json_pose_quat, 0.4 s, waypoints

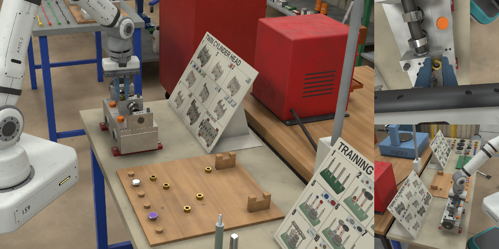R 143 454 149, 0 0 -100, -74 -68 0, 16. Base. Camera 1043 -884 871, -40 80 -46, 89 46 2
{"arm": {"position": [0.143, 0.454, 0.149], "rotation": [0.001, -0.916, 0.402, 0.000], "gripper": 0.016}, "base": [0.000, 0.000, 0.000]}

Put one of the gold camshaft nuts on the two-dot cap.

{"arm": {"rotation": [0.002, -0.714, 0.700, 0.000], "gripper": 0.031}}
